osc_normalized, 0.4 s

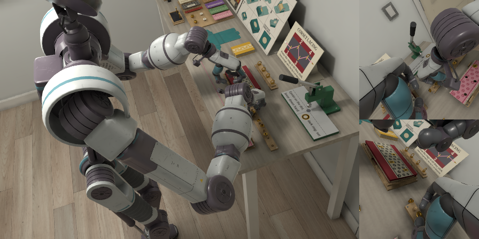R 615 91 11, 1 0 -100, 87 50 1, 11, tips 24 37 133, 26 80 135, 9 54 93. L 540 167 156, 1 -1 -100, -94 35 -1, 11, tips 25 -36 133, 26 -80 135, 8 -54 93. Base. Camera 189 -1028 1293, 6 69 -72, 95 -26 -17

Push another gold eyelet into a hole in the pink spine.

[0.000, 0.000, 0.000, 0.000, 0.000, 0.000, 0.95, 0.001, 0.035, -0.006, 0.006, -0.031, 0.000, 0.000, 0.000, 0.000, 0.000, 0.000, 0.000, 0.000, 0.000, 0.000, 0.82, 0.000, 0.000, 0.000, 0.000, 0.000, 0.000, 0.000, 0.000, 0.000, 0.000, 0.000, 0.000]
